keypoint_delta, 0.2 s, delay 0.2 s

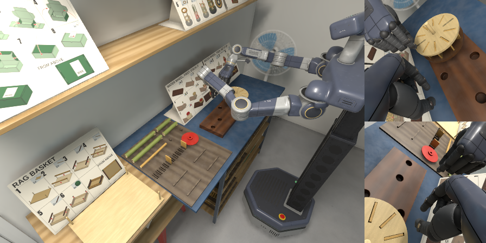R 282 790 1223, 1 100 -1, -61 0 -79, 6, tips 15 32 124, 16 61 125, 6 44 74, -10 40 66, -22 40 59. L 190 790 1109, 0 100 0, -61 0 -79, 5, tips 15 -33 124, 15 -61 126, 6 -44 74, -10 -41 66, -21 -39 60. Base. Camera 990, -2 67 74, 100 2 0

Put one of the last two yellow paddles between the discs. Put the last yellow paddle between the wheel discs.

R495500496500501505495501497i500500500m500500499r500500499l500500499 L501500501497499496502500503t500499500i500500500m500500500r500500500l500500500 B500500500
